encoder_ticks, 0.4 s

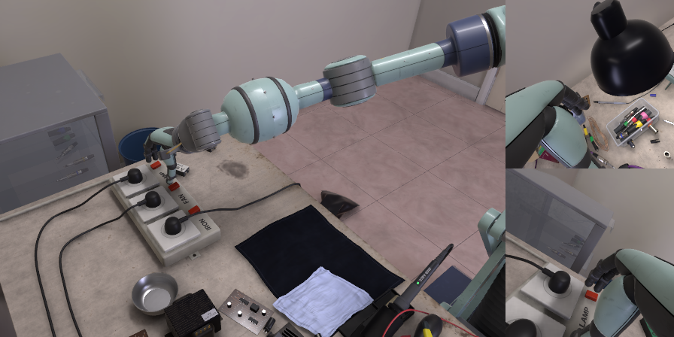R joints 62 40 -47 36 10 -73 90, 652 -658 75, 12 -20 -97, 1 -98 20, 64, tips 15 7 124, 24 86 126, 6 86 126, -10 40 66. L joints 67 70 -46 116 67 -85 39, 530 353 292, -1 0 -100, -100 0 1, 96, tips 15 12 123, 21 -106 124, 4 -106 125, -13 -107 122. Torso joints 363. Camera 953 65 704, -48 -60 -64, -79 61 1
2753,2499,1514,2453,2162,1219,3074,64,15,7,124,24,86,126,6,86,126,-10,40,66,2810,2839,1525,3363,2816,1082,2494,96,15,12,123,21,-106,124,4,-106,125,-13,-107,122,363

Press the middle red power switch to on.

2734,2594,1505,2684,2215,1067,3085,64,16,7,125,24,85,126,6,86,126,-10,40,66,2809,2839,1525,3363,2815,1082,2494,96,15,12,123,21,-106,124,4,-106,125,-13,-107,122,363
